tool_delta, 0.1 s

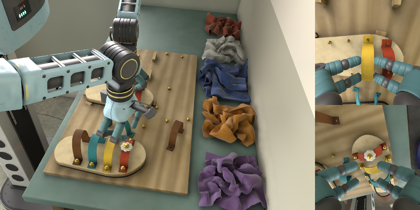R -68 548 467, 0 100 0, -46 -1 -89, 30, tips 19 -23 109, 19 23 109, -19 24 109, -19 -23 109. L -74 609 713, 0 100 2, 99 0 -13, 18, tips 18 17 108, 19 -17 109, -19 -18 109, -19 17 109. Base. Camera 663, 3 69 72, 100 -4 0

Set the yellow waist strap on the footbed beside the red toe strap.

R500500500500500500501t500500500i500500500m500500500r500500500 L500500500500500500506t500503500i500497500m500497500r500503500 B500500500
